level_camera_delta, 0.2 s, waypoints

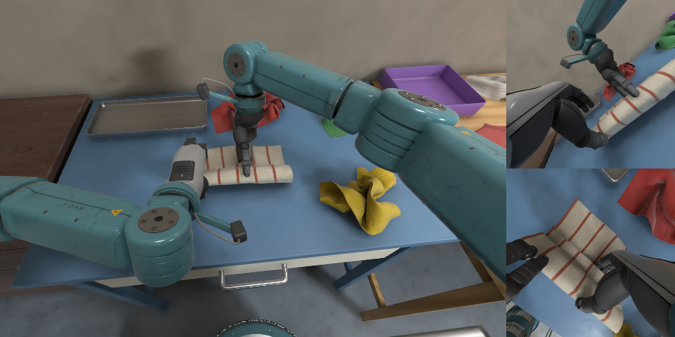R -15 431 302, 8 53 -84, -5 85 53, 47, tips 15 19 124, 21 81 125, 4 81 125. L -103 390 267, -4 89 45, 8 45 -89, 57, tips 15 -11 124, 21 -83 125, 4 -83 125. Base. Head -6 54. Camera 1261, 0 81 58, 100 0 0

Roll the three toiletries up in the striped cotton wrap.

R500500500500500500485t501511498i500494499m500496500 L522504502503500500501t500500500i500500500m500500500 B500500500
